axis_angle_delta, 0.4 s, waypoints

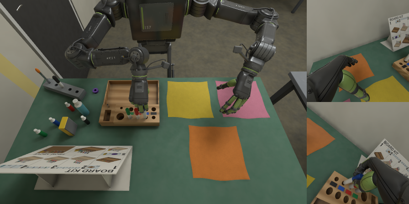R 525 -74 169, 3 -1 -100, 100 -6 3, 9, tips 15 34 124, 23 55 125, 6 60 126, -10 43 56, -22 42 51. L 522 257 203, -5 -46 -89, -99 12 0, 96, tips 15 12 123, 21 -106 124, 4 -106 125, -13 -107 122, -28 -104 102. Base. Camera 858 -33 760, -51 0 -86, 4 100 -2

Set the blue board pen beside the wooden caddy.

right position: 0.0 -0.1 -0.2; rotation: 0.01 -0.17 -0.99 0.1; gripper: 0.0; thumb: 0.0 1.4 -0.5; index: -0.1 -0.4 -0.1; middle: 0.0 -1.0 -0.5; ring: 0.0 0.0 0.0; little: 0.0 0.0 0.0
left position: 0.0 0.0 0.0; rotation: 0.97 0.02 0.23 0.1
base: 0.0 0.0 0.0
